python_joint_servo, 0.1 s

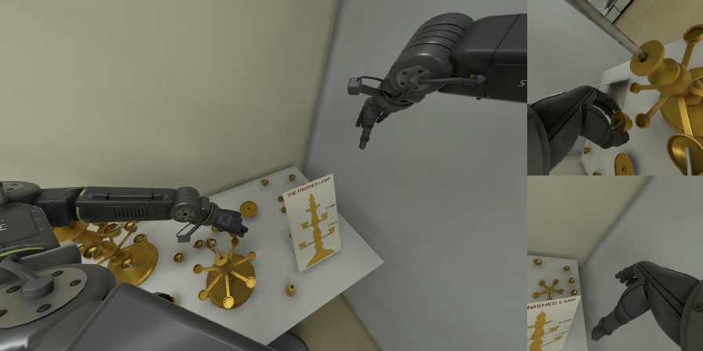R joints 131 29 -115 99 -90 66 -110, 556 -82 1206, 0 0 -100, 100 0 0, 81, tips 13 -10 103, 18 89 104, 3 90 105, -11 90 102, -24 88 86. L joints 55 79 -88 132 72 -32 -38, 356 202 898, 26 3 -96, -10 99 1, 29, tips 12 -17 104, 20 -59 105, 5 -58 105, -9 -36 47, -18 -35 43. Torso joints 769. Base. Camera 130 27 1440, 66 22 -72, 32 -95 0
right.servo_j([2.289, 0.504, -2.013, 1.733, -1.573, 1.160, -1.926])
right.gripper.move(0.081)
right.move_thumb(0.013, -0.010, 0.103)
right.move_index(0.018, 0.089, 0.104)
right.move_middle(0.003, 0.090, 0.105)
right.move_ring(-0.011, 0.090, 0.102)
right.move_little(-0.024, 0.088, 0.086)
left.servo_j([0.968, 1.385, -1.541, 2.301, 1.250, -0.563, -0.667])
left.gripper.move(0.029)
left.move_thumb(0.012, -0.017, 0.104)
left.move_index(0.020, -0.059, 0.105)
left.move_middle(0.005, -0.058, 0.105)
left.move_ring(-0.009, -0.036, 0.047)
left.move_little(-0.018, -0.035, 0.043)
torso.move(0.769)
base.move(0.000, 0.000, 0.000)

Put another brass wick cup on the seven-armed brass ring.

left.servo_j([0.958, 1.379, -1.549, 2.291, 1.266, -0.557, -0.667])
left.gripper.move(0.014)
left.move_thumb(0.014, -0.029, 0.102)
left.move_index(0.019, -0.053, 0.104)
left.move_middle(0.005, -0.052, 0.103)
left.move_little(-0.018, -0.034, 0.043)
base.move(0.000, 0.000, -0.001)
